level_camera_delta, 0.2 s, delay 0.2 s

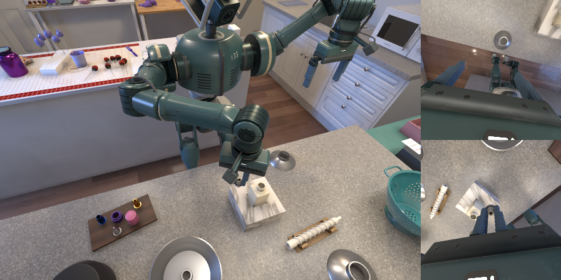R 84 479 299, 0 100 1, -96 0 27, 15. L 371 349 600, 0 100 0, -94 0 -34, 110. Base. Camera 705, 1 73 68, 100 -1 0

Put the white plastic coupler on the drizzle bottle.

R574504516500500500485 L500500500500500500500 B500500500
